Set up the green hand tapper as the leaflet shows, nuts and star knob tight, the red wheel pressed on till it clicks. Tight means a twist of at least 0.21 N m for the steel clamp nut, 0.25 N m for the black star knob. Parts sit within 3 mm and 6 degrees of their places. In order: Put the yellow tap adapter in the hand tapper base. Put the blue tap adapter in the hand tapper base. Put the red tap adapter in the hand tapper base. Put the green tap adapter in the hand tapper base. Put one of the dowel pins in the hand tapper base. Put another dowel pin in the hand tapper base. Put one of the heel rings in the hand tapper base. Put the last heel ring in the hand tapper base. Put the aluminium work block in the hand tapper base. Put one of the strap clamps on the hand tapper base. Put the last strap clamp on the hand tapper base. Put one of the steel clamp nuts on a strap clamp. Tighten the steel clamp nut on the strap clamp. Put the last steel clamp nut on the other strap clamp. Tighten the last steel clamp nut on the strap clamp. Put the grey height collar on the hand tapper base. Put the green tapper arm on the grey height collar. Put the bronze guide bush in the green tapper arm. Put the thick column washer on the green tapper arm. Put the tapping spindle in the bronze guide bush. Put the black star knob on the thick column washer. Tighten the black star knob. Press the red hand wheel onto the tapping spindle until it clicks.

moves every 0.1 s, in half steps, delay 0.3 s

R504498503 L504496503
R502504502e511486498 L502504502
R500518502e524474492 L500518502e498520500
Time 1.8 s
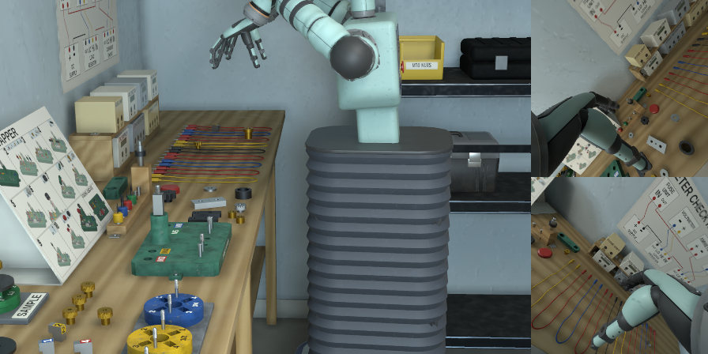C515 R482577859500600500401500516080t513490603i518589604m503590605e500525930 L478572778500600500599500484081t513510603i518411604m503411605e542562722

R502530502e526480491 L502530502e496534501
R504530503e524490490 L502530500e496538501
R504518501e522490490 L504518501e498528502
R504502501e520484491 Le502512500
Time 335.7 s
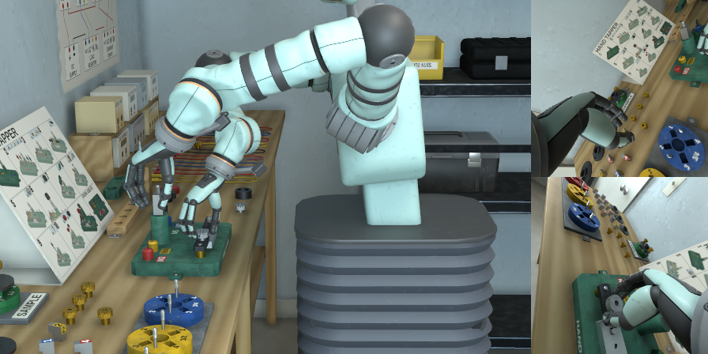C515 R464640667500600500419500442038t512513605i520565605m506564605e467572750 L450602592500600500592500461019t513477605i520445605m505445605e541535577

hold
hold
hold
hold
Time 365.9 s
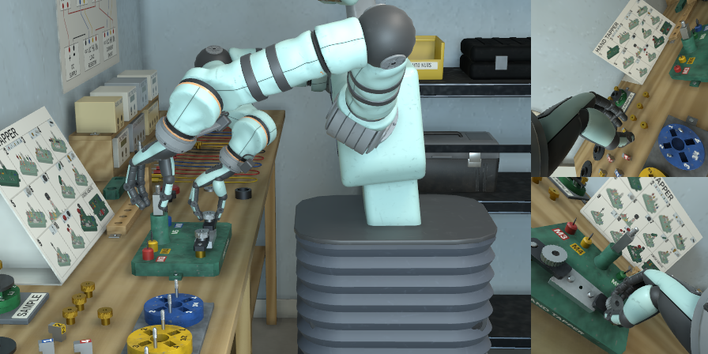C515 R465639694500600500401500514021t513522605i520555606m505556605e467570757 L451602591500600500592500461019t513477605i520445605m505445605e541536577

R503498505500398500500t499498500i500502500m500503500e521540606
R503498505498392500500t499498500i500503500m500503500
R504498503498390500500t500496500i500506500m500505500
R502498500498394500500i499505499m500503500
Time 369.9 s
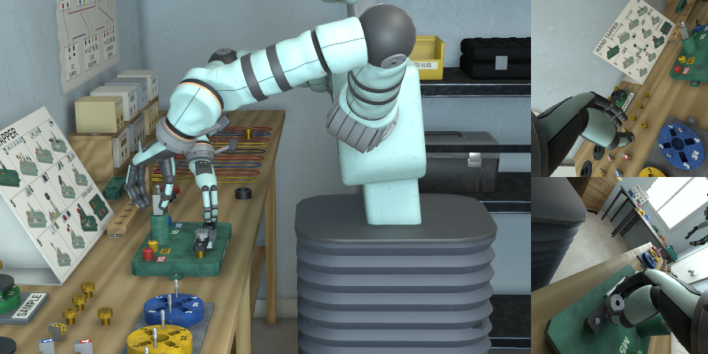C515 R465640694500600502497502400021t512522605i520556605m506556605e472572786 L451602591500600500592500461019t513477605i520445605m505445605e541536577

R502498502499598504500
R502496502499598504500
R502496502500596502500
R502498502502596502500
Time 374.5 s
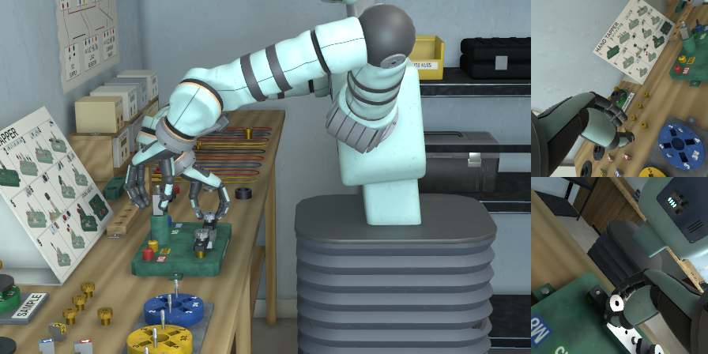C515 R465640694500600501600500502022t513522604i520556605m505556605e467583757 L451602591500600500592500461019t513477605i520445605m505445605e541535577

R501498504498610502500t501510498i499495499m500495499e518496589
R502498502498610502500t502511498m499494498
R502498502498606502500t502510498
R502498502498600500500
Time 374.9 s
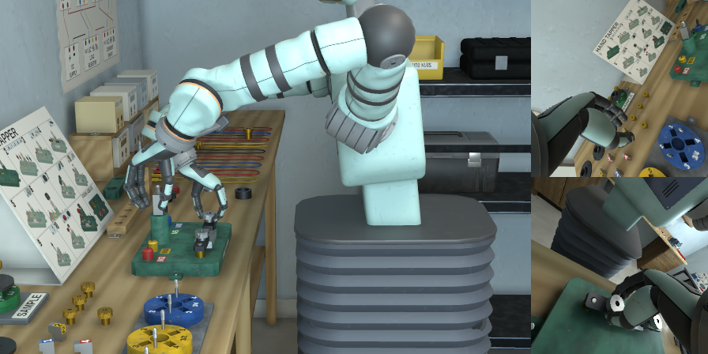C515 R465640694499600501579501439021t512522604i520556605m506556605e469583776 L451602591500600500592500461019t513477605i520445605m505445605e541535577

R501498504498594500500
R504498503498588500500
R504498503498586500500e504520509
R504498503500590502500
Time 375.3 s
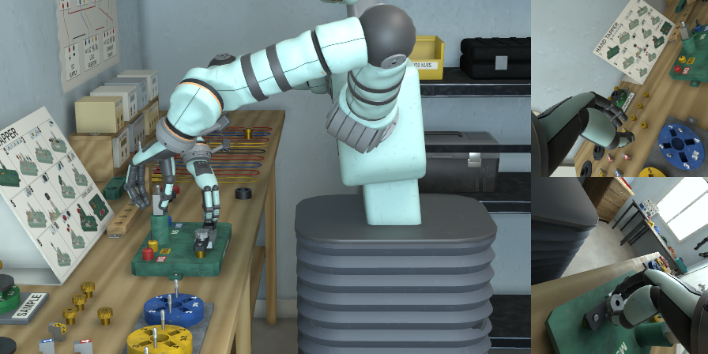C515 R465640694499600502511502401021t513523604i520557605m505556605e472573786 L451602591500600500592500461019t513477605i520445605m505445605e541536577

R502498502499600504500
R502498502497606504500
R502498500498610502500
R502498500500610502500t499509497i499493498
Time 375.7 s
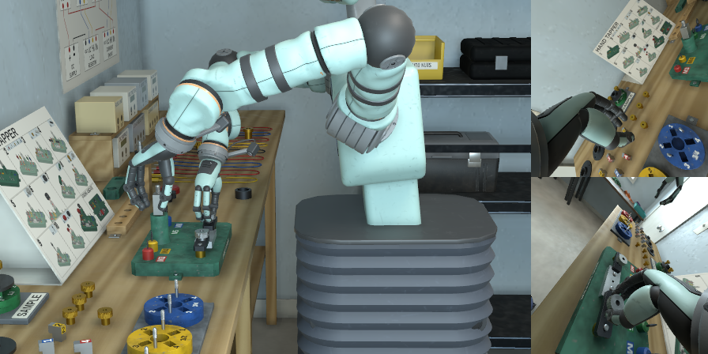C515 R465640694501600502445502416021t513523604i520557605m505556605e472578784 L450602591500600500592500461019t513477605i520445605m505445605e541535577

R502498502502608502500
R502498502501590504500e488442392
R502496502503548505500
hold
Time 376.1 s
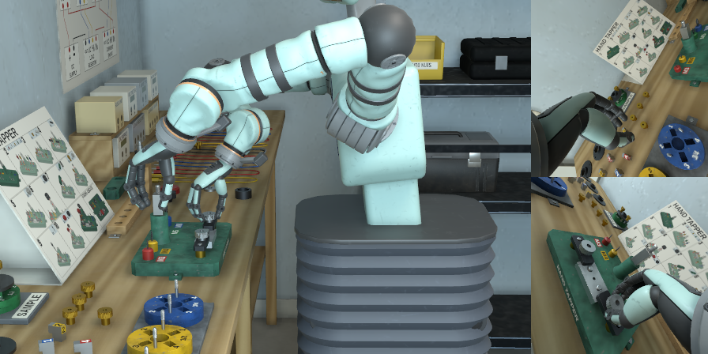C515 R465640694501600499401501484021t513522604i520556605m505556605e467577765 L451602591500600500592500461019t513477605i520445605m505445605e541535577

R501496504500502500500
hold
R502496502500498500500t501506499i500497499m500497499
R504496503502492500500t500501500i500499500m500499500
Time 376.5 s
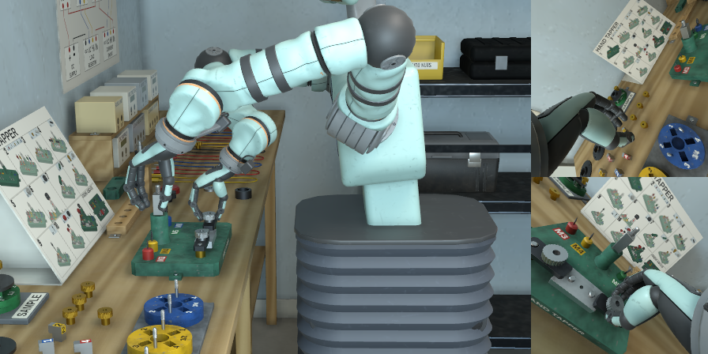C515 R465640694499600500401499516021t512522604i520556605m505555605e467571757 L451602591500600500592500461019t513477605i520445605m505445605e541535577

R504496503500474500500t500499500i500501500m500501500
R502498502500436500500t499499500i500502500m500502500
R504498503500404500500t499498500i500502500m500503500
R503498505500394500500t499498500i500503500m500503500
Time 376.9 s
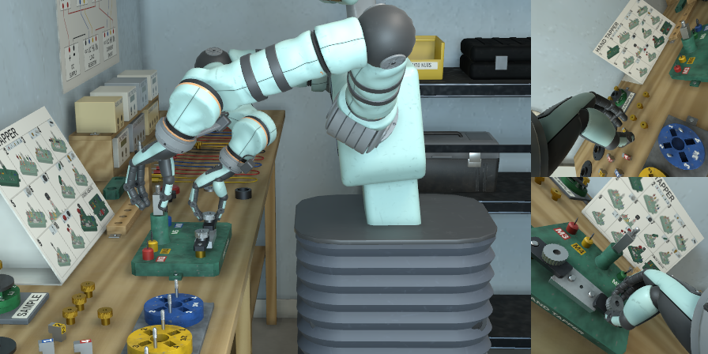C515 R465640694500600501401500511022t513521604i520556605m505556605e467572760 L450602591500600500592500461019t513477605i520445605m505445605e541535577

R502498502498392500500t500497500i500503500
R502498500498392500500t500499500e524486570
R502496500498396500500t500499500m500502500
R502496500498404498500
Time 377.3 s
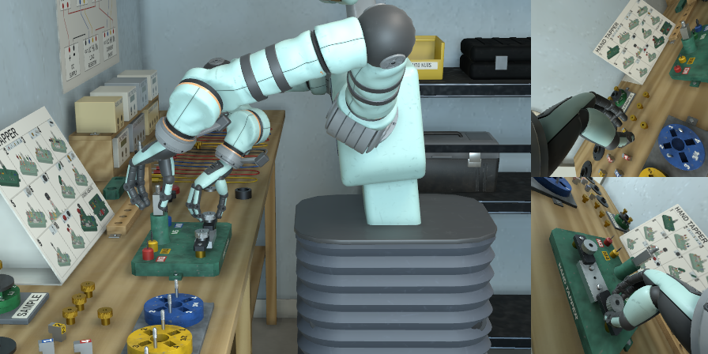C515 R465640695500600502418501443028t512519604i520560605m505559605e471580781 L451602591500600500592500461019t513477605i520445605m505445605e541535577

R500496502498412498500
R498494502498414500500e497504493
R498494500498410500500t500499500m501501500e496552489
R502496500498404498500i500501500
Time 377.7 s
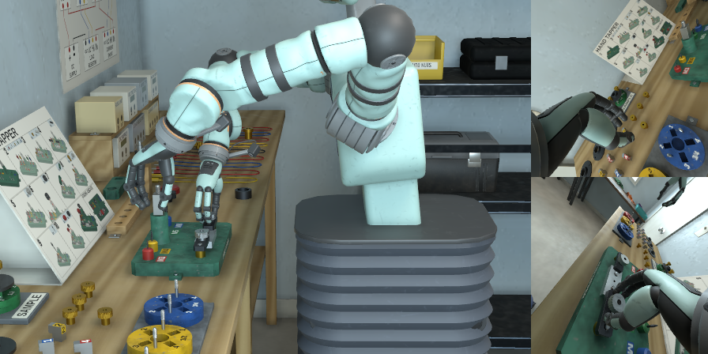C515 R466640695499600502480502402030t512518604i520561605m504561605e472571786 L451602591500600500592500461019t513477605i520445605m505445605e541536577

R504496501498398498500t501499500
R504496499500394498500
R502496498502394498500
R502496498502394500500
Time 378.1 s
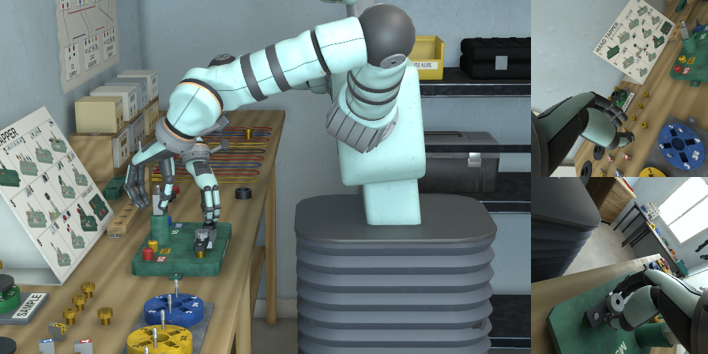C515 R465640695499600501549501413032t512517604i520561605m505562605e471582780 L450602591500600500592500461019t513477605i520445605m505445605e541535577

R504498501502392500500
R502498502502416500500
R502496502502462500500
hold
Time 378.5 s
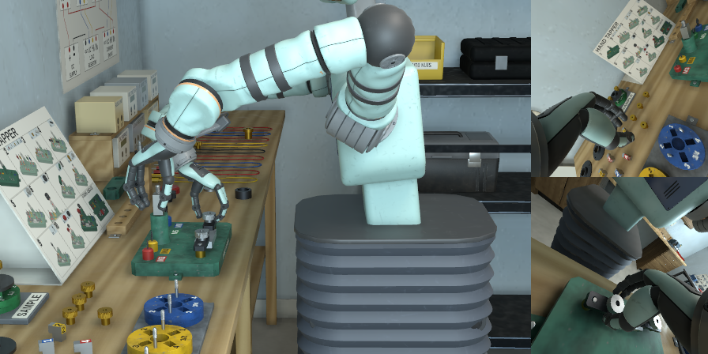C515 R465640694499600499597500477032t513517604i520562605m505562605e468584761 L450602591500600500592500461019t513477605i520445605m505445605e541535577

hold
R502498502
Rt500504500i500496500m500495500
hold
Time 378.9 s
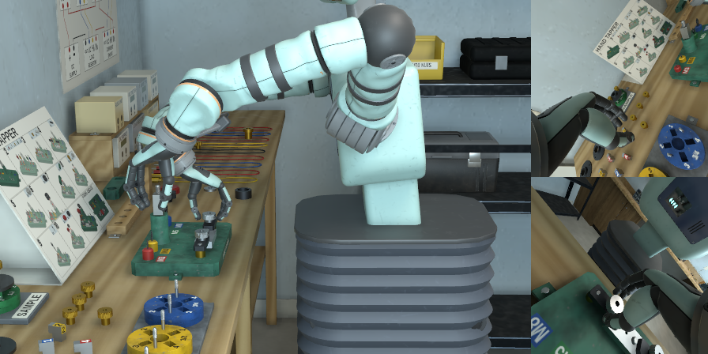C515 R465640694500600500600500504032t513517604i520562605m505562605e467583757 L451602591500600500592500461019t513477605i520445605m505445605e541535577

Rt500504500i500496500m500495500
Rt500503500i500496500m500495500
Rt500503500i500496500m499500500
Rt500498500i500496500m500500499
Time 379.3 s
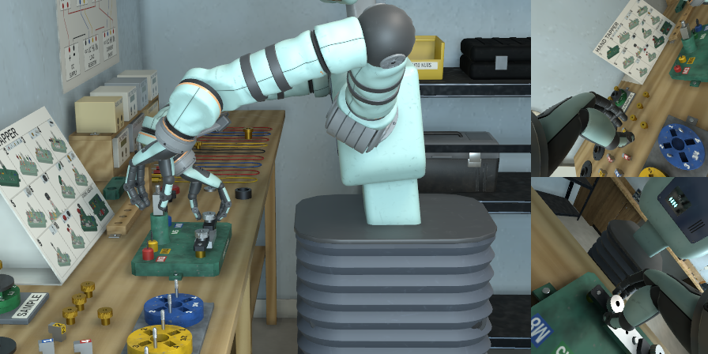C515 R465640694500600500600500504026t513520604i520559605m505558605e467583757 L451602591500600500592500461019t513477605i520445605m505445605e541535577

Rt500499500i499500500m500499499
Rt500504499i499499499m500496499
Rt500509498i499497499m500494499
Rt500505499i500498499m500496499
R502498502500524500500t500505499i500497500m500496499
R502498502500568500500t500506499m500495498e502502553
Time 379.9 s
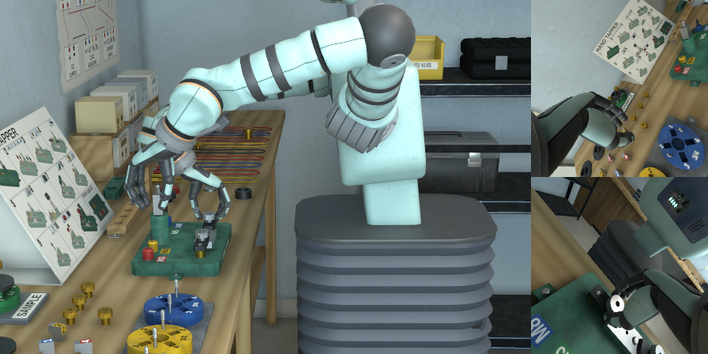C515 R465640694500600500600500504023t513521604i520556605m505557605e467583757 L451602591500600500592500461019t513477605i520445605m505445605e541535577

R504498503500598502500t501507498i499496499m500494498
R502498502498608502500t502509498i499495499
R502496502498610502500t502510498m500494498
R502496502498610500500t502510498e520478577
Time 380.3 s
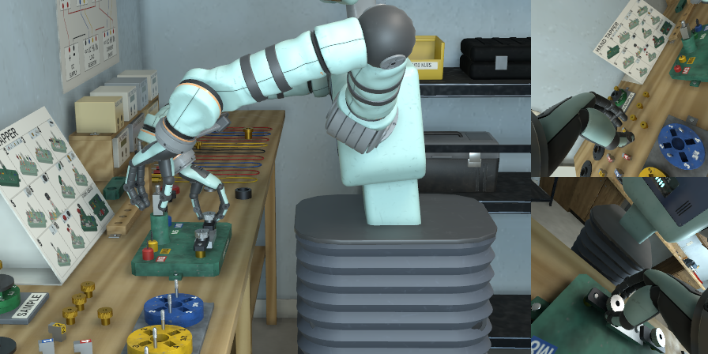C515 R465640694499600501592501460022t512522604i520556605m505556605e468583767 L450602591500600500592500461019t513477605i520445605m505445605e541535577

R500498502498604500500i499494498
R501498504498596502500m499493498
R501498504498592502500
R504498503498588500500e507496516
